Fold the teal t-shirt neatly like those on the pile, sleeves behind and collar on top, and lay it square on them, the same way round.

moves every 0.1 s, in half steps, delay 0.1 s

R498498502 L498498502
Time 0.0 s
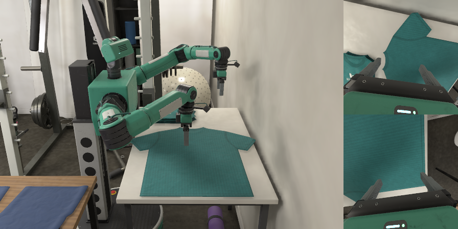C523 R515665557499600500496500400110e449623494 L569645665501600500497500400110e517604741

R504498499 L502502500
R513500495500500500493 L507508496500500498493
R527502491 L515514495499500496500
R538504484500500500493 L523520491499500494493
R547504480 L530528488500500492500
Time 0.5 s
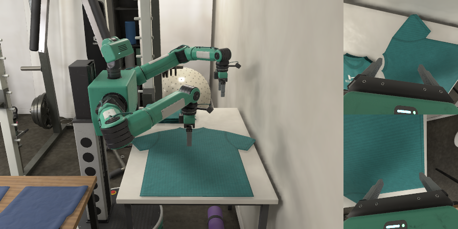C523 R520665554499600500497500400096e451623494 L572647663503600500497500400097e519606739

R554506477500500498493 L536534485500500492492
R562508475 L538538484500500490500
R566512472500500498493e536488515 L537542482498500490493
R566512474e538486517 L537544482498500490500
R564514473500500498492 L537544482500500490493
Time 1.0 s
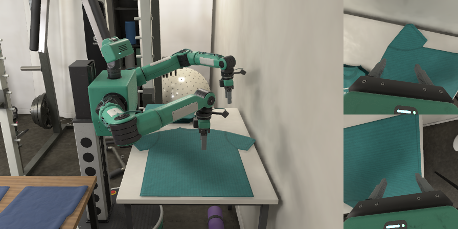C523 R537668547499600500497500400082e459620497 L583658658511599500497500400082e522612733

R564518473 L535544483500500488500
R564520473500500498493 L535546483500500488493e511522473
R564520475 L534548485498500490500e511522473
R564522475498500500493 L532548485498500490492
R562526475 L529548484500500490500
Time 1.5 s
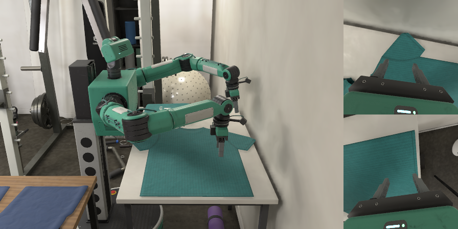C523 R555674540499600500497500400060e470620502 L592671653520598499497500400060e525617727

R562530475500500498493 L529550484500500490493
R558534476e546506525 L527550484500500490500
R556536476500500498497e546506527 L526552487498500488500
R555540479 L526552489498500488500
R553544481 L524556489500500490500
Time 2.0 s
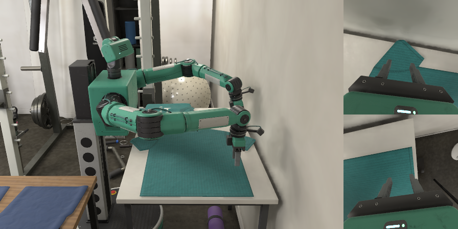C523 R569683533499600500497500400050e479621507 L600684650528596499497500400053e526623723

R547550482 L522556489500500490500
R543554483 L520556490500500490497
R536558487 L519554494498500490500e504532481
R529560490 L517554494498500490500e504528479
R519558494 L513548495
